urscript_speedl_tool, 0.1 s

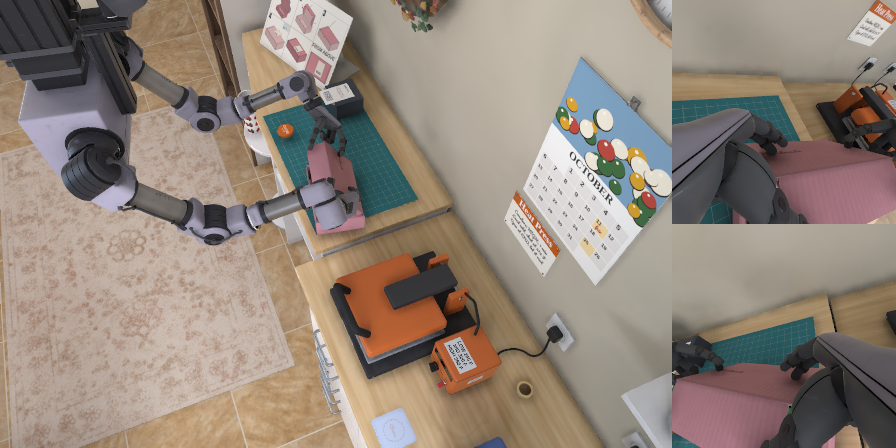R -36 1315 985, -44 54 72, 88 40 25, 88, tips 15 -6 124, 25 98 125, 5 97 125, -11 40 66, -27 38 60. L -67 1314 1154, -16 54 -83, -92 -40 -8, 88, tips 15 5 125, 25 -99 125, 5 -98 125, -11 -40 66, -27 -38 59. Base. Camera 1497, -2 83 55, 100 3 0

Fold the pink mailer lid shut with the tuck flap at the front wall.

speedl(in_tool([-0.001, 0.000, 0.007, 0.00, 0.00, 0.00]), a=5) # right
rq_move(21) # right
set_thumb([0.000, 0.000, 0.000]) # right
set_index([0.000, 0.000, 0.000]) # right
set_middle([0.000, 0.000, 0.000]) # right
set_ring([0.000, 0.000, 0.000]) # right
set_little([0.000, 0.000, 0.000]) # right
speedl(in_tool([0.000, 0.000, 0.000, 0.00, 0.00, 0.00]), a=5) # left
rq_move(24) # left
set_thumb([0.000, 0.000, 0.000]) # left
set_index([0.000, 0.000, 0.000]) # left
set_middle([0.000, 0.000, 0.000]) # left
set_ring([0.000, 0.000, 0.000]) # left
set_little([0.000, 0.000, 0.000]) # left
set_base([0.000, 0.000, 0.00])
